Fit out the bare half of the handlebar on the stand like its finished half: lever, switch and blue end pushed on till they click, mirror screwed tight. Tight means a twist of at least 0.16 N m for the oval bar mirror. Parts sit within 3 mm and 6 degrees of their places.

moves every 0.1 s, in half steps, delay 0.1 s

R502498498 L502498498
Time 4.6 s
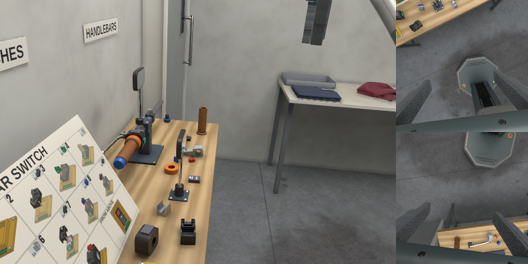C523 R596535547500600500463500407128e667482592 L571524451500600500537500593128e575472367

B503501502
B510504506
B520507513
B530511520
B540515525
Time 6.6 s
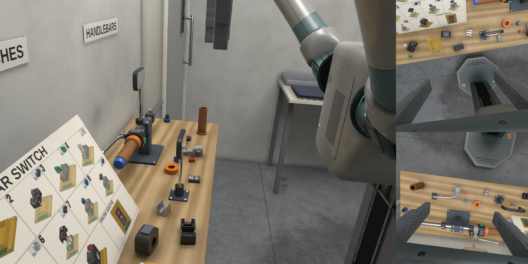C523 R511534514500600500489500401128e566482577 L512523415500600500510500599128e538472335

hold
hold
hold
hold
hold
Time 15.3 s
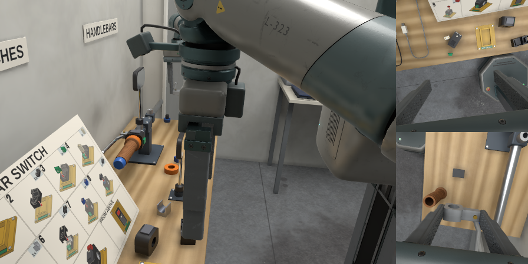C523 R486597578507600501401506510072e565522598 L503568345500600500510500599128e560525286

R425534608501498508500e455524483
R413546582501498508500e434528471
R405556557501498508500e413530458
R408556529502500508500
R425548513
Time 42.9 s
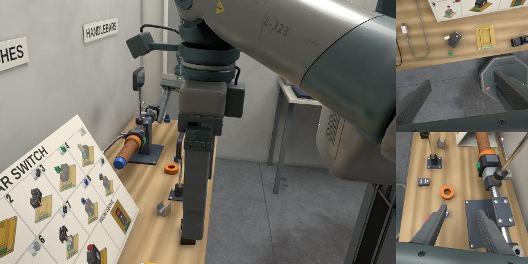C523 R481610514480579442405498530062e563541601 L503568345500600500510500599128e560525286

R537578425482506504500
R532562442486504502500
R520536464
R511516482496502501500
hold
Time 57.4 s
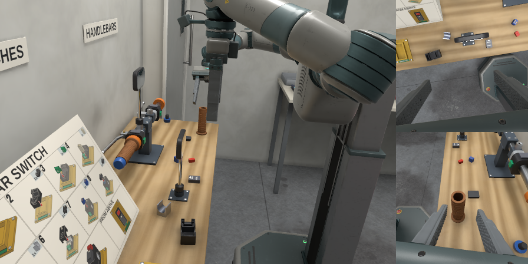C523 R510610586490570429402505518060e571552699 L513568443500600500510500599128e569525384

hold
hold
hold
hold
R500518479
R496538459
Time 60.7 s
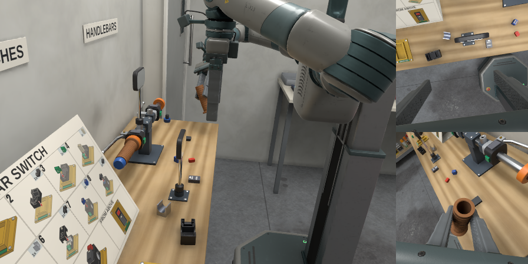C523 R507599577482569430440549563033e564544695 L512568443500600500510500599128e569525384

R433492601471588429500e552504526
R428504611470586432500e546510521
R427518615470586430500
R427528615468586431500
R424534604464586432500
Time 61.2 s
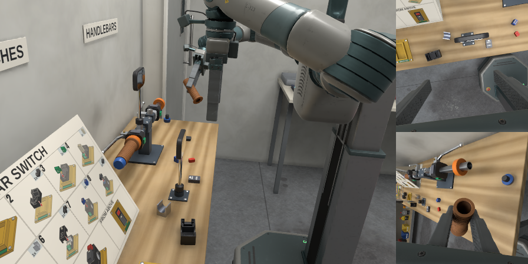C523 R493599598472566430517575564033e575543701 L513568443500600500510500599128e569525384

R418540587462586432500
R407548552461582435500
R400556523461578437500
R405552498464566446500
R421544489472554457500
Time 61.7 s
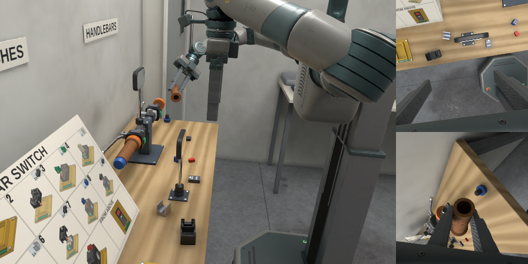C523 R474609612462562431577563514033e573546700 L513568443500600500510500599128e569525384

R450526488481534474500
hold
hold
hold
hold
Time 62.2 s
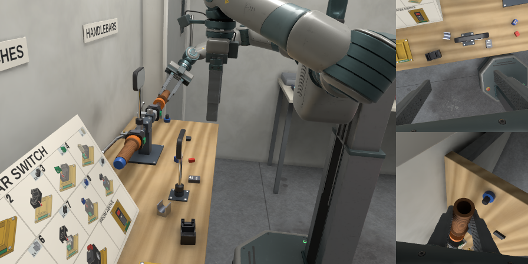C523 R466614610458561433586550492033e565548696 L513568443500600500510500599128e569525384

R502498499500500500500
hold
hold
R502496485e487490492
R501494470
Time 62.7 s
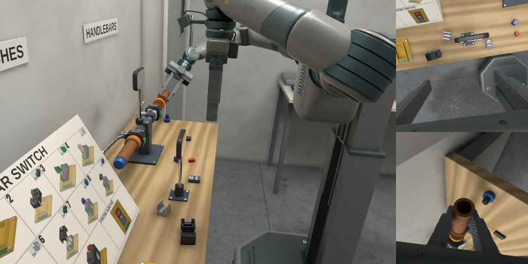C523 R466614610458561433586550492033e565547696 L512568443500600500510500599128e569525384

R501494462
R500494466
R500496473
R500498475
R501498483
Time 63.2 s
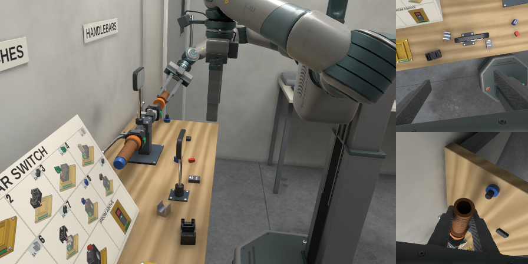C523 R465613604458561433586550492033e561545694 L512568443500600500510500599128e569525384

hold
hold
hold
hold
R499498471
R496498440
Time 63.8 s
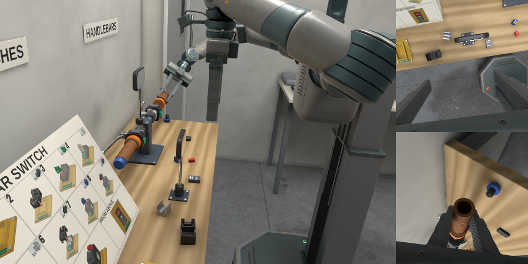C523 R465613602458561433586550492033e560544693 L513568443500600500510500599128e569525384

R495498409
R494498401
R495496403
R496496413
R497496430
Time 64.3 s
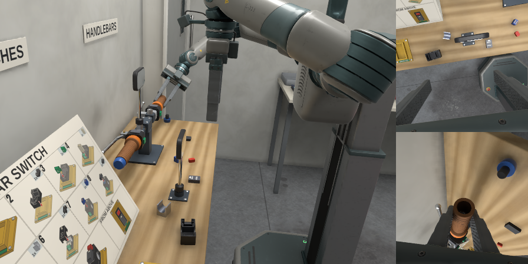C523 R463613586458561433586550492033e549537684 L512568443500600500510500599128e569525384

R498498448
R501498468
hold
hold
R503498497500500500500
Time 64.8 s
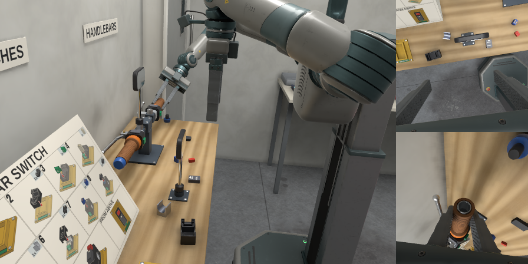C523 R462613576458561433586550492033e541529675 L512568443500600500510500599128e569525384

hold
hold
hold
R503498495500500500517
hold
R501498497
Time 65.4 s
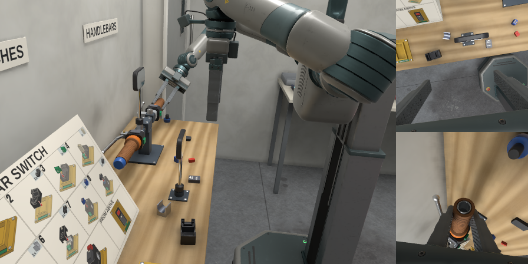C523 R463613576458561433586550492047e540528675 L513568443500600500510500599128e569525384

hold
hold
hold
hold
hold
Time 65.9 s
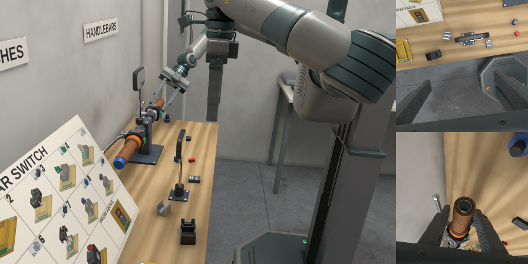C523 R462613575458561433586550492050e540528675 L513568443500600500510500599128e569525384

hold
R515480520 L496508528501516502491
R530462541 L490518560499532504479
R550444564499500498500 L481528594500552506500
R568440575498500492500 L478532616498562507487
R587444575497498484500 L475536625499568509500e417454556
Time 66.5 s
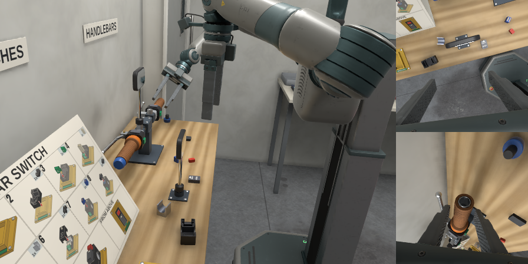C523 R466609580458561433586550492050e546526680 L511571450499600500524500597107e564522386

R602452571495498477500 L474540630499570509488e411454564
R611460566495498472500 L473540628499572509500e407458571
R617464564494498468500 L473540628499572509487e403466579
R617464564496498468500 L473540628499572509500e401474586
R618464563496498468500 L473540628497570509488e401480592
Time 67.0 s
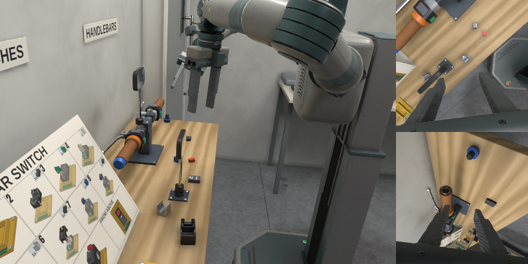C523 R485599595468565431593536491050e568527695 L505579476493600500568505573069e546513400

R618464563496498468500 L473540628496570508500e402484600
R618464563496498468500e599536540 L473540626494570508490e405488605
R617464564498498467500e595540535 L471540627494572508500e409494610
R612466561501498468500 L471540627493572511493
R597470554500498473500 L473540626493570511500
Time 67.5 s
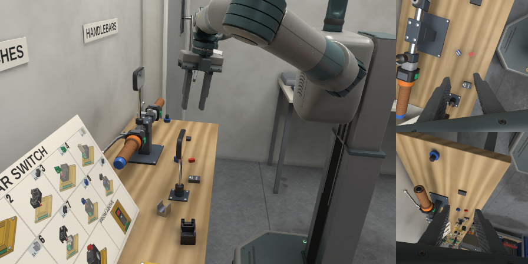C523 R509592609483569429598515490050e590532705 L498588503488599500595511530047e526509420

R578476541502498479500 L473540626491570511495
R550484524500498485500 L473540626490570509500e432514624
L471540627490570509500e440516628
L472540624488570510500e448518628
L472540624488570510500e454524626
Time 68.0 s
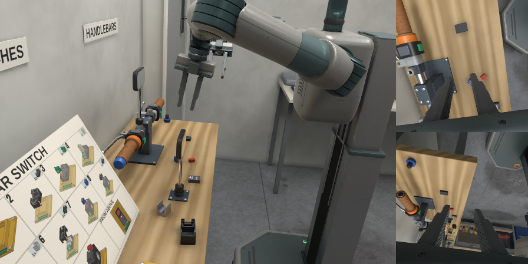C523 R524587617493570429600501491050e602537708 L492596529482598501596518479035e510511446

L472540624488570510500e461526628
L472538624487570511497
L472540624487568511500
L472540624485568511500
L472540624485568511500
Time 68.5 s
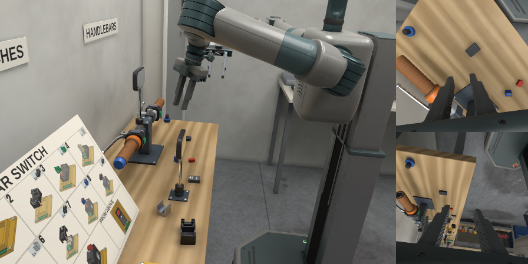C523 R524587617494570429600500491050e602537708 L486605556477597501572518433032e502516473

L472538624485570511500e496534627
L472538624483568512500
L469538623483568512500
L471538622480566510500
L472536618480564510500
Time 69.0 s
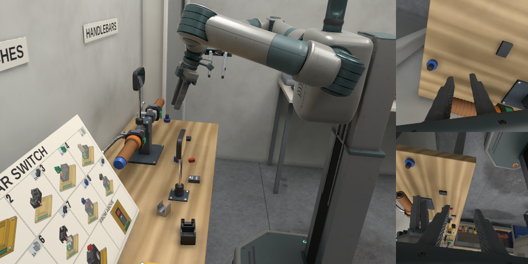C523 R524587617494570429600500491050e602537708 L480614582471596502530511405032e501523500

L476530602484556509500e522536604
L479522580488544508500e521528581
L485512547494528506500e514518550
L493504519e506514525
hold
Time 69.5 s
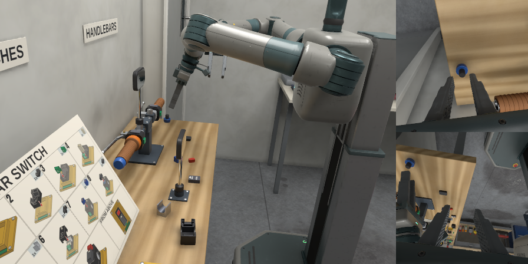C523 R524587617494570429600500491050e602537708 L475620603467594502493500400032e505530520

hold
L501498497
hold
hold
hold
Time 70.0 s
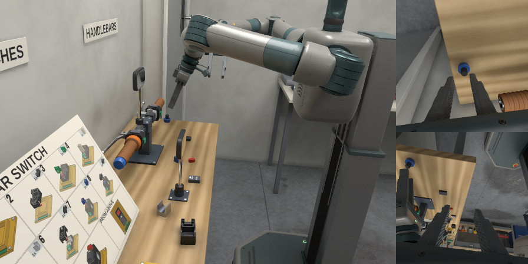C523 R524587617494570429600500491050e602537708 L475621604466594503491500400032e505531521

R503496495 L502498493
hold
L502498493
hold
hold
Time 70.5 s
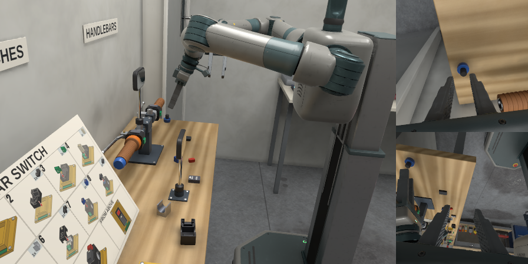C523 R524587617494570429600500491050e602537708 L475621603466594503491500400032e505531520

L501498497
hold
L499504498
L491522497
L484540497
L480552496
L479550498
L482546497
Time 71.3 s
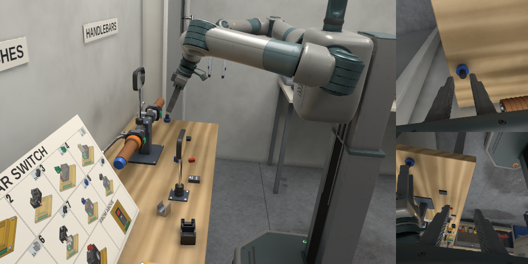C523 R524587617494570429600500491050e602537708 L472626603466594503491500400032e504535521

L487534498
L495522497
hold
hold
L501498497500500500468
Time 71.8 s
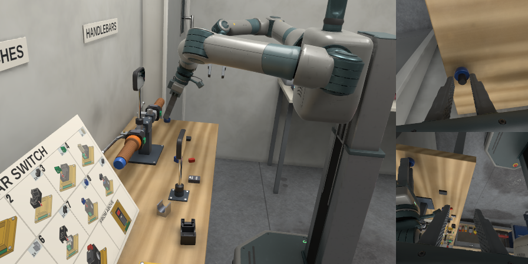C523 R524587617494570429600500491050e602537708 L470633603466594503491500400032e504540521

hold
hold
hold
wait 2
R501498491 L504468499e503482503
R502498485 L510438497504496499500e501460491
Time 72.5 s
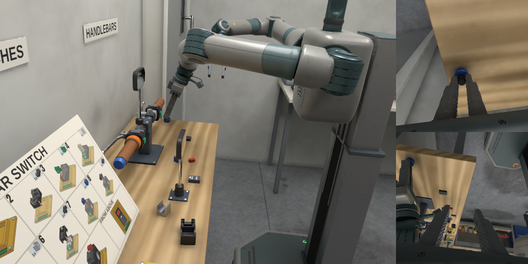C523 R524587617494570429600500491050e602537708 L470633603466594503491500400015e504541521

R502498479 L529416493514486498500e496444474
R501496477 L555414487525472492500
R500498473 L584420480536456487500
R499498471 L602422478544444480500
R499498469 L616426474549438474500e484466411
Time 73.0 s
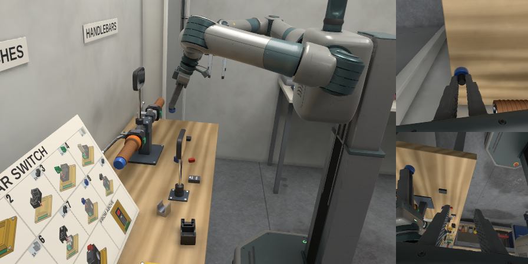C523 R523587614494570429600500491050e599536707 L477619602468594510504511401015e503530514

R499498471 L620426475549436470500e488472414
R500498473 L622424474548436466500e489480413
R500498475 L622424474547436464500e493484418
R501498477 L622424474544436461500
R500498479 L618428475542440460500
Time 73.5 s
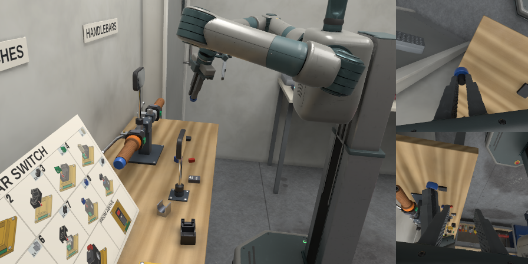C523 R523587609494570429600500491050e595534706 L498606597477593528546536419015e500523495

R500498481 L602436478534448462500
R502498485 L583450482527460466500
R501498489 L553468490516474478500
L527484493508488487500
hold
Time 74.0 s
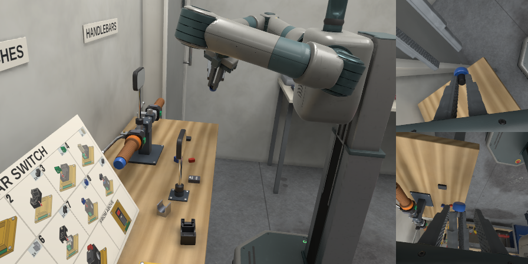C523 R523587605494570429600500491050e593533705 L520592593486588546582536455015e500523484

hold
hold
R503512482500502500500
R502528468
R503540457499502498500
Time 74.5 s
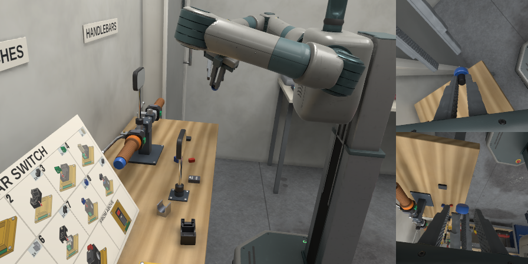C523 R522587604493570429600500491050e593532705 L521592593488588546583535457015e500523483

R501542456e458494488
R502536460e463490489
R500528466
R502518479
hold
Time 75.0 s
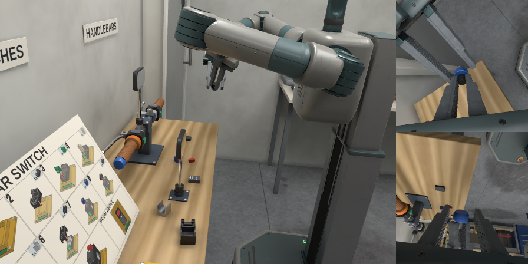C523 R522596596494570429600499490050e586531703 L521592593488588546583535457015e500523483

hold
R503498497498500501460
R501498497498500501460
R503498497500500500469 L501498497
hold
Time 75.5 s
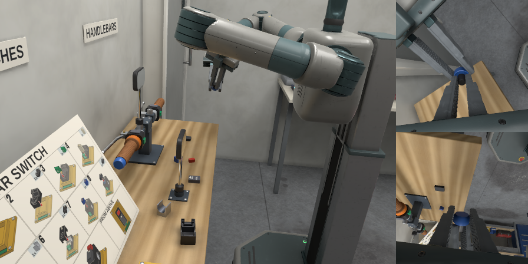C523 R522597595493570428599499490031e585531703 L521592593488588546583534456015e500523483

hold
hold
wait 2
L501498497501500502514
hold
hold
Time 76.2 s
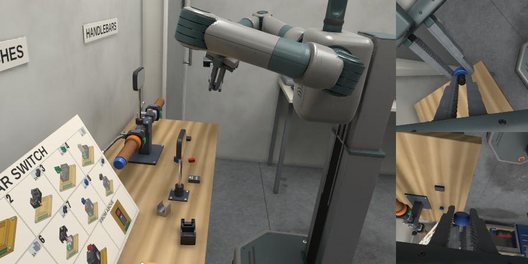C523 R522597595493570429599499490030e585531703 L521592593488588546583535456015e500523483

hold
hold
hold
R500514513 L505472484
R495528525504500499500 L508446466499498498509
R475536529512500498500 L506432439498490494500
